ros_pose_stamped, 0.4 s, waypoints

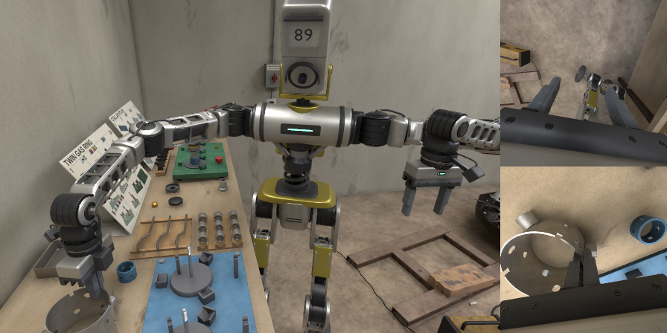R 571 -394 70, 0 0 -100, -99 -10 0, 2. L 290 310 205, 0 0 -100, 28 -96 0, 71. Base. Camera 956 23 571, -90 -19 -40, -21 98 1
right_pose: {position: {x: 0.5710, y: -0.3944, z: 0.0700}, orientation: {x: -0.743, y: 0.670, z: 0.000, w: 0.001}}
right_gripper: {position: 0.0025}
left_pose: {position: {x: 0.2896, y: 0.3104, z: 0.2049}, orientation: {x: -0.990, y: -0.140, z: 0.001, w: 0.000}}
left_gripper: {position: 0.0708}
base: {forward: 0.0000, left: 0.0000, turn_left: 0.000}

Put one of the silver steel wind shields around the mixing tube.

right_pose: {position: {x: 0.5701, y: -0.3931, z: 0.1014}, orientation: {x: -0.742, y: 0.670, z: -0.001, w: 0.002}}
right_gripper: {position: 0.0001}
left_pose: {position: {x: 0.2895, y: 0.3104, z: 0.2050}, orientation: {x: -0.990, y: -0.143, z: 0.000, w: 0.000}}
base: {forward: -0.0005, left: -0.0001, turn_left: 0.000}
